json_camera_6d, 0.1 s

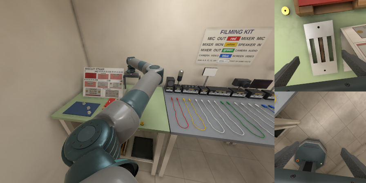R 446 206 188, 0 86 51, 50 44 -74, 128. L -50 -37 917, 0 86 51, -99 -6 11, 128. Base. Head 60 31. Camera 532, 0 -86 -51
{"right": {"position": [0.446, 0.206, 0.188], "rotation": [0.865, -0.258, 0.430, 0.501, 0.442, -0.744], "gripper": 0.128}, "left": {"position": [-0.050, -0.037, 0.917], "rotation": [-0.126, 0.508, -0.852, -0.992, -0.061, 0.110], "gripper": 0.128}, "base": [0.000, 0.000, 0.000], "head": [1.045, 0.535]}

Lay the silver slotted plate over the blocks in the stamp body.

{"right": {"position": [0.446, 0.206, 0.188], "rotation": [0.865, -0.259, 0.429, 0.501, 0.443, -0.743], "gripper": 0.128}, "left": {"position": [-0.049, -0.031, 0.920], "rotation": [-0.128, 0.509, -0.851, -0.992, -0.061, 0.112], "gripper": 0.128}, "base": [0.000, 0.000, 0.000], "head": [1.044, 0.535]}
